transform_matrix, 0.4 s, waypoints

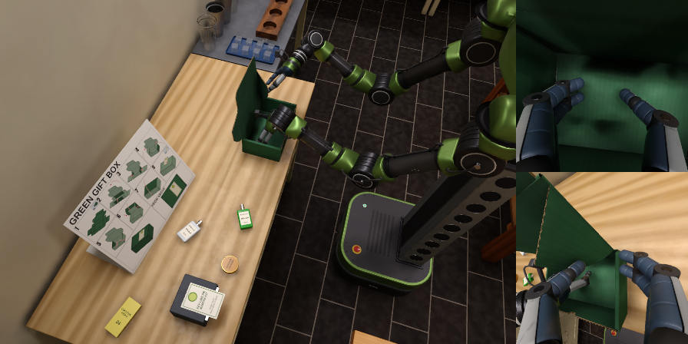R 739 -104 1011, 56 39 -73, 11 -91 -40, 48, tips 0 -33 145, 12 32 147, -12 33 146. L 718 50 883, 37 6 -93, 2 -100 -6, 50, tips 0 34 146, 12 -33 147, -12 -33 147. Base. Camera 492 935 2089, 14 -51 -85, -95 -30 3
right matrix: 0.824 0.106 0.556 0.739 -0.146 -0.909 0.389 -0.104 0.547 -0.402 -0.734 1.011; gripper: 0.048; thumb: 0.000 -0.033 0.145; index: 0.012 0.032 0.147; middle: -0.012 0.033 0.146
left matrix: 0.930 0.016 0.368 0.718 -0.007 -0.998 0.060 0.050 0.368 -0.058 -0.928 0.883; gripper: 0.050; thumb: 0.000 0.034 0.146; index: 0.012 -0.033 0.147; middle: -0.012 -0.033 0.147
base: 0.000 0.000 0.000

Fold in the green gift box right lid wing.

right matrix: 0.711 0.182 0.679 0.786 0.000 -0.966 0.260 -0.082 0.703 -0.185 -0.687 1.016; gripper: 0.052; thumb: 0.000 -0.035 0.146
left matrix: 0.932 0.014 0.363 0.718 -0.008 -0.998 0.057 0.050 0.363 -0.056 -0.930 0.871; gripper: 0.051; thumb: 0.000 0.036 0.146; middle: -0.012 -0.030 0.147
